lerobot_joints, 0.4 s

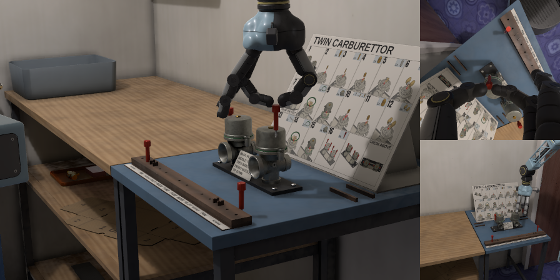R joints -1 32 -1 104 1 44 -132, 716 -5 976, 1 -1 -100, -66 75 -1, 7, tips 0 -17 158, 30 95 176, 0 13 160, -30 105 172. Torso joints 511. Base. Camera -172 -953 1232, 59 77 -24, 79 -62 -3
{"j1.pos": -0.7, "j2.pos": 31.8, "j3.pos": -1.5, "j4.pos": 103.8, "j5.pos": 0.7, "j6.pos": 43.9, "j7.pos": -132.5, "grip.pos": 5, "thumb_x.pos": 0.0, "thumb_y.pos": -17.3, "thumb_z.pos": 158.3, "index_x.pos": 30.3, "index_y.pos": 94.9, "index_z.pos": 176.5, "middle_x.pos": 0.0, "middle_y.pos": 12.9, "middle_z.pos": 160.2, "ring_x.pos": -30.3, "ring_y.pos": 105.1, "ring_z.pos": 172.1, "t1.pos": 510.8, "forward.pos": 0.0, "left.pos": 0.0, "turn_left.pos": 0.0}

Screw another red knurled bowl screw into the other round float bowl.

{"j1.pos": 5.4, "j2.pos": 34.5, "j3.pos": 7.7, "j4.pos": 100.7, "j5.pos": -6.1, "j6.pos": 44.7, "j7.pos": -159.2, "grip.pos": 0, "thumb_x.pos": 0.0, "thumb_y.pos": -11.3, "thumb_z.pos": 155.0, "index_x.pos": 30.3, "index_y.pos": 94.6, "index_z.pos": 176.6, "middle_x.pos": 0.0, "middle_y.pos": 3.3, "middle_z.pos": 155.0, "ring_x.pos": -30.3, "ring_y.pos": 108.5, "ring_z.pos": 169.8, "t1.pos": 510.7, "forward.pos": -0.1, "left.pos": 0.0, "turn_left.pos": 0.0}
